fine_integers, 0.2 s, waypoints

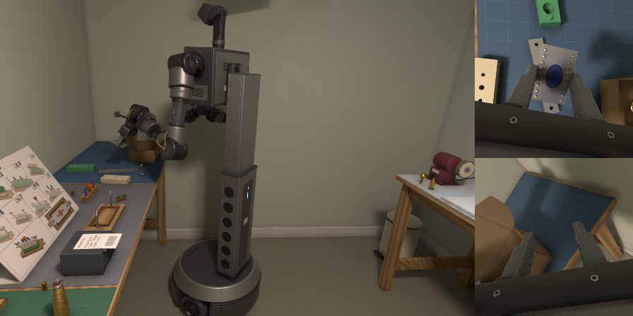R 484 -198 197, 85 17 -51, -5 -92 -39, 50. L 426 335 169, 56 17 -81, 38 -92 6, 43. Base. Camera -820 1339 596, 45 -84 -31, -87 -49 6
48450,-19751,19743,-24548,3292,-13419,5003,42591,33491,16930,-28762,-5987,-9393,4301,0,0,0

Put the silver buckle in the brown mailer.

48453,-19790,19726,-24549,3295,-13415,5003,41849,26103,17413,-29915,-6308,-9905,3302,-9,1,2
